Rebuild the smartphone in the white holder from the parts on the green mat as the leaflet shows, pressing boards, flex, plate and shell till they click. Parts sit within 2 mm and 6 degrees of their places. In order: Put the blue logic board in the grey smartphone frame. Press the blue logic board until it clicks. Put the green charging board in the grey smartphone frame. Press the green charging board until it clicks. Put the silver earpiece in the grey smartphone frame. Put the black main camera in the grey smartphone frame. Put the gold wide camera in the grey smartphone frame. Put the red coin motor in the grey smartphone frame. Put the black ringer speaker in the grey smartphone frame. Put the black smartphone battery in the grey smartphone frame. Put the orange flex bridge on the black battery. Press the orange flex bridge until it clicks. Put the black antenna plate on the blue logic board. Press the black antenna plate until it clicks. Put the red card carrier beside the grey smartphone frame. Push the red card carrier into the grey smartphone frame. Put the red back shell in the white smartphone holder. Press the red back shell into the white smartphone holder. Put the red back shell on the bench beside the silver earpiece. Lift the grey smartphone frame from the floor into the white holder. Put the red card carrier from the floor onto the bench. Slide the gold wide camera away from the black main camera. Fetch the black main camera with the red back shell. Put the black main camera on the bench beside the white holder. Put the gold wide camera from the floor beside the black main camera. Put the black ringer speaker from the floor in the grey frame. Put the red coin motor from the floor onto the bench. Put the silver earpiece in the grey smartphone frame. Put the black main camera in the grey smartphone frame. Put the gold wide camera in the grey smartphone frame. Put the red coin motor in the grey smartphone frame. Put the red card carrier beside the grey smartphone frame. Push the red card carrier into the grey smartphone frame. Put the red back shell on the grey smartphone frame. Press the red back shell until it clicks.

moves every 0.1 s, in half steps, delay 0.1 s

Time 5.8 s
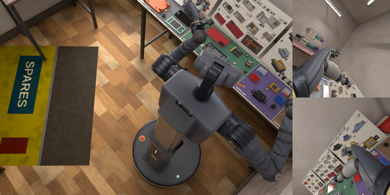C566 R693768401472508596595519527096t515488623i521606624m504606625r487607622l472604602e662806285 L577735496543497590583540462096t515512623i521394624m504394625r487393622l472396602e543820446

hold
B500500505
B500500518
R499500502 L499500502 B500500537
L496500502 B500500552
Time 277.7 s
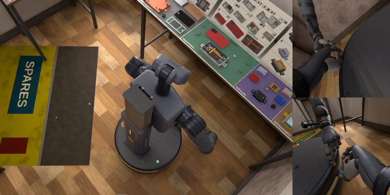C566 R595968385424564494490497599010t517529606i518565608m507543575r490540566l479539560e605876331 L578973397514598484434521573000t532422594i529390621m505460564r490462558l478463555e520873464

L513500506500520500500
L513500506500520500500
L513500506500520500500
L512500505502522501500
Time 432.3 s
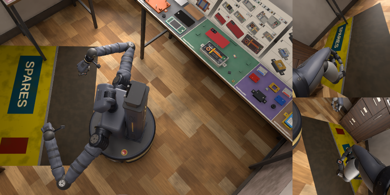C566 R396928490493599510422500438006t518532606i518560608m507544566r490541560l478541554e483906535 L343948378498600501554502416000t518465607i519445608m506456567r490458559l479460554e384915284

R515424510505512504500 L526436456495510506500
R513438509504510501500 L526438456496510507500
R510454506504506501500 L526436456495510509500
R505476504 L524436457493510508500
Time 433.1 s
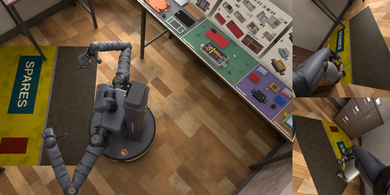C566 R400909492491598515416500446006t517531607i518560608m507544566r490542559l478541554e476907536 L354921359486599495542501409000t518465607i519445608m506456567r490458559l479460554e399902272

L513470479497504503500
L505486491i500502499
L500496497
Lm500500501r500501501
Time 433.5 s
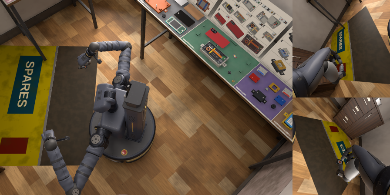C566 R400909492491598515416500446006t517531607i518560608m507544566r490542559l478541554e476907536 L356914354483598493539500408000t518465607i519445608m506456567r490458559l479460554e403900270

Ll500500501
L500500500
R500496500e503492500 L500496500
R500490500e504486501 L500490500e500488500
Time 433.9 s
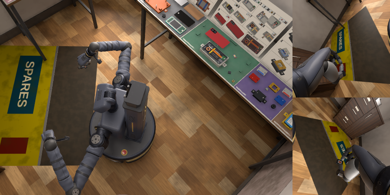C566 R400909492491598515416500446006t517531607i518560608m507544566r490542559l478541554e476907536 L356914354484598493539500408000t518465607i519445608m506456567r490459560l479460555e403900271

R500484500e503482500 L500484500e500482500
R500478500e503478500 L500478500e500476500
R500470500e500470500 L500472500e500470500
R500464500e500464500 L502466501e500464500
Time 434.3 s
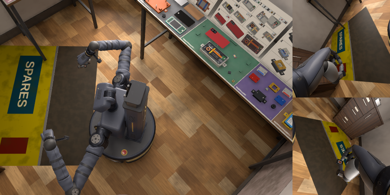C566 R400905492491598515416500446006t517531607i518560608m507544566r490542559l478541554e477903536 L356910354484598493539500408000t518465607i519445608m506456567r490459560l478460555e403897271

R500460500e500460500 L500460500e500458500
R500454500e497456500 L500452500e499456502
R500448500e492458501 L500448500e496456502
R500446500e489458501 L500446500e495456503
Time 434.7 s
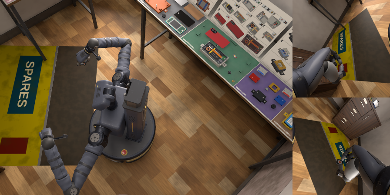C566 R400897492491598515416500446006t517531607i518560608m507544566r490542559l478541554e476895536 L356901354484598493539500408000t518465607i519445608m506456567r490459560l478460555e402889271

R500450500e494456500 L500450500e496456502
R500456500e500456500 L500456500e500456500
R500456500e500456500 L500456500e500456500
R500456500e500456500 L500456500e500454500
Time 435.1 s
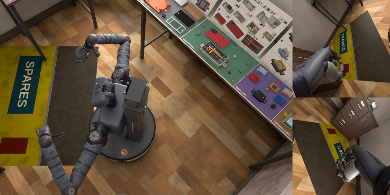C566 R400886492491598515416500446006t517531607i518560608m507544566r490542559l478541554e475886536 L356891354484598493539500408000t518465607i519445608m506456567r490459560l478460555e402879271

R500456500e503454500 L500456500e501454498
R500454500e500454500 L500454500e500454500
R501452498e497454500 L500452500e499454502
R498456499e500456500 L500456500e500454500
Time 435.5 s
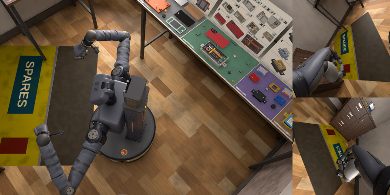C566 R400876492491598515416500446006t517531607i518560608m507544566r490542559l478541554e475876536 L356881354484598493539500408000t518465607i519445608m506456567r490459560l478460555e402869271

R500456500e503454500 L500456500e501454498
R500454500e503454500 L500454500e500454500
R500452500e500454500 L500452500e500454500
R500452500e500454500 L500452500e500454500
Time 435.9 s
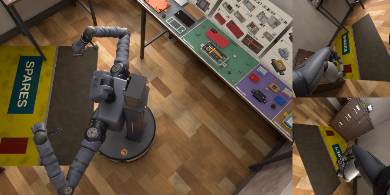C566 R400866492491598515416500446006t517531607i518560608m507544566r490542559l478541554e475866536 L356871354484598493539500408000t518465607i519445608m506456567r490459560l478460555e402859271

R500456500e503454500 L500456500e501454498
R500456500e503454500 L502456501e501454498
R500454500e500454500 L502454501e500454500
R500452500e497456500 L500452500e500454500
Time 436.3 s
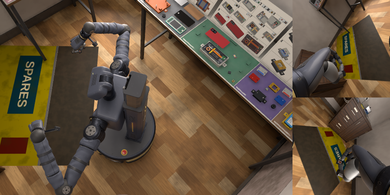C566 R400856492491598515416500446006t517531607i518560608m507544566r490542559l478541554e475856536 L356861354484598493539500408000t518465607i519445608m506456567r490459560l478460555e402849271

R500456500e503454500 L500456500e501454498
R500456500e503454500 L501456498e501454498
R500454500e503454500 L501454498e500454500
R500454500e500454500 L500454500e500454500
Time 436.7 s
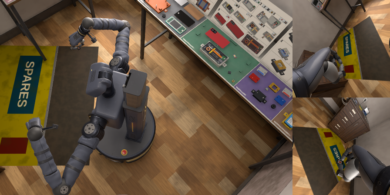C566 R400846492491598515416500446006t517531607i518560608m507544566r490542559l478541554e475846536 L356851354484598493539500408000t518465607i519445608m506456567r490459560l478460555e402840271

R500452500e500454500 L500452500e499454502
R500454500e500454500 L500454500e500454500
R500452500t500502498i500497499e500454500 L500454500e500454500
R500456500e503454500 L500456500e501454498
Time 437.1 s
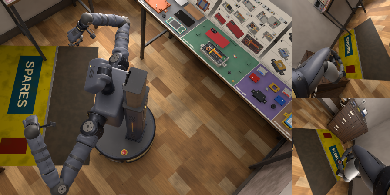C566 R399836492491598515416500446006t517531607i518560608m507544566r490542559l478541554e475836536 L356841354484598493539500408000t518465607i519445608m506456567r490459560l478460555e402830271

R500454500e500454500 L500452500e500454500
R500454500e500454500 L500454500e500454500
R500452500e500454500 L500454500e500454500
R500454500e503454500 L500456500e500454500
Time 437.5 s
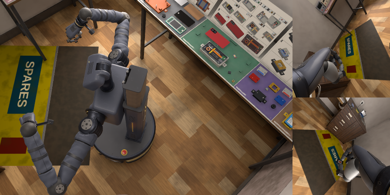C566 R399826492491598515416500446006t517532606i518561608m507544566r490542559l478541554e475826536 L356831354484598493539500408000t518465607i519445608m506456567r490459560l478460555e402820271

R501454498e500454500 L500452500e500452500
R501454498e500454500 L500454500e500452500
R500458500e506454500 L500458500e503454500
R500464500e511454499 L500464500e505454497
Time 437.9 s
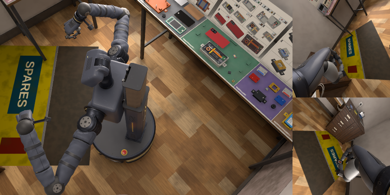C566 R400816492491598515416500446006t517532606i518561608m507544566r490542559l478541554e475816536 L356821354484598493539500408000t518465607i519445608m506456567r490459560l478460555e402810271

R500470500e514458499 L500470500e508458497
R500476500e507470501 L500478500e504472498
R500484500e503484500 L500484500e502486501
R500490500e500492500 L500488500e500494503
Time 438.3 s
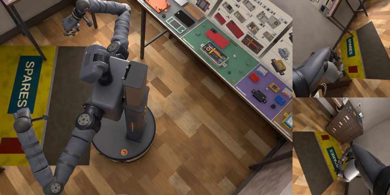C566 R400810492491598515416500446006t517532606i518561608m507544566r490542559l478541554e477807536 L356815354484598493539500408000t518465607i519445608m506456567r490459560l478460555e403801270

Re500498500 L500494500e500496500
hold
hold
hold
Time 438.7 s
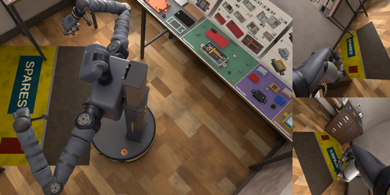C566 R400809492491598515416500446006t517532606i518561608m507544566r490542559l478541554e477806536 L356814354484598493539500408000t518465607i519445608m506456567r490459560l478460555e403800270

R500492500e500494500 L500492500e500494503
R500478500e500480500 L500478500e499478502
R500462500e500462500 L500462500e500462500
R500450500e497454500 L500450500e499452502
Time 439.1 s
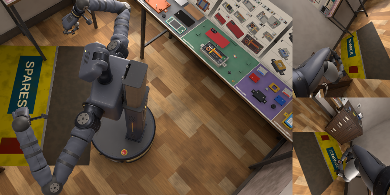C566 R399805492490598515416500446006t517532606i518561608m507544566r490542559l478541554e476805536 L356811354484598493539500408000t518465607i519445608m506456567r490459560l478460555e403798271

R500444500e492454501 L501444498e495452503
R500444500e492456501 L500444500e495454503
R500448500e494456500 L500450500e496454502
R500456500e503454500 L500456500e501454498
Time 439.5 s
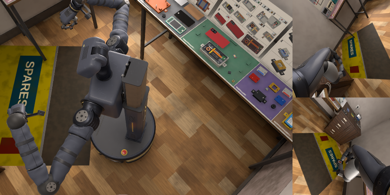C566 R400794492491598515416500446006t517532606i518561608m507544566r490542559l478541554e475795536 L356799354484598493539500408000t518465607i519445608m506456567r490459560l478460555e402788271

R500470500e517454499 L500470500e508456497
Le510476498
L501498498
L500498500
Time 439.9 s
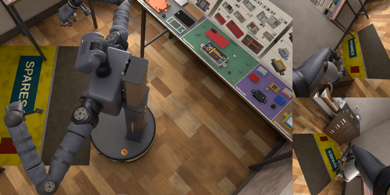C566 R400789492491598515416500446006t517532606i518561608m507544566r490542559l478541554e477786536 L356794354484598493539500408000t518465607i519445608m506456567r490459560l478460555e403780270

hold
hold
hold
R500498500 B492500499
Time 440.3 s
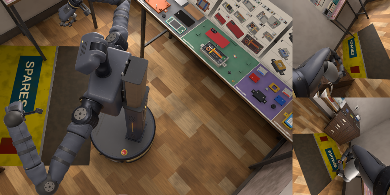C566 R400789492491598515416500446006t517532606i518561608m507544566r490542559l478541554e477787536 L356794354484598493539500408000t518465607i519445608m506456567r490459560l478460555e403780270

R500498500 B479500497
B465500494
B454500492
B445501491
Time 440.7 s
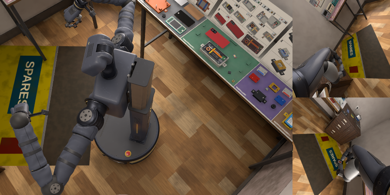C566 R410789490491598515415501447006t517532606i518561608m507544566r490542559l478541554e485787533 L365794352484598493538500408000t518465607i519445608m506456567r490459560l478460555e409780269

B440501490
B439501491
B443500493
B450500493
